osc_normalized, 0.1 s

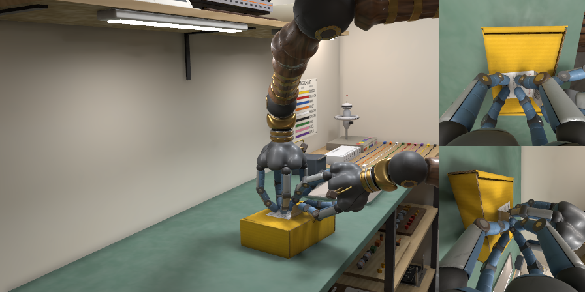R 608 368 122, 91 16 -39, 40 -65 65, 23, tips 0 -22 179, 22 0 179, 0 21 179, -22 0 179. L 681 380 91, 1 0 -100, -58 -81 0, 22, tips 0 21 179, 20 0 179, 0 -20 178, -21 0 179. Base. Camera -189 1282 472, 77 -61 -17, -63 -78 -3

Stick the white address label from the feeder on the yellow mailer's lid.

[-0.004, -0.002, 0.014, 0.000, 0.000, 0.000, 0.76, 0.000, 0.000, 0.000, 0.000, 0.000, 0.000, 0.000, 0.000, 0.000, 0.000, 0.000, 0.000, 0.000, 0.000, 0.000, 0.000, 0.000, 0.000, 0.68, 0.000, 0.000, 0.000, 0.006, -0.003, 0.001, 0.000, 0.000, 0.000, 0.000, 0.000, 0.000, 0.000, 0.000, 0.000]
